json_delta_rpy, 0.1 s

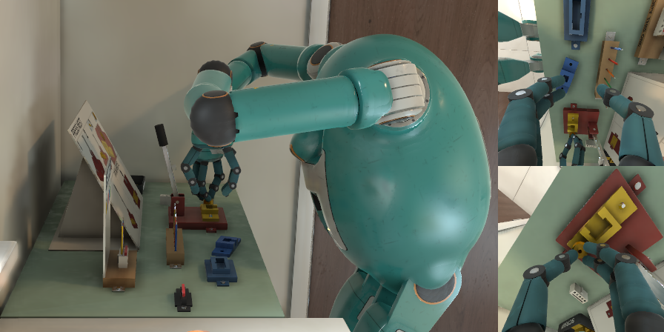R 339 -291 58, -1 0 -100, 69 72 0, 6, tips 0 -13 145, 12 12 146, -12 9 147. L 355 -8 150, 0 -1 -100, 100 1 0, 47, tips 0 33 145, 12 -32 147, -12 -32 147. Base. Camera 482 1584 566, -13 -97 -22, -99 12 5

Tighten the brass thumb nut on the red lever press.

{"right": {"rotation": {"roll": -0.1, "pitch": 0.0, "yaw": -12.7}, "grip": 0.00}}
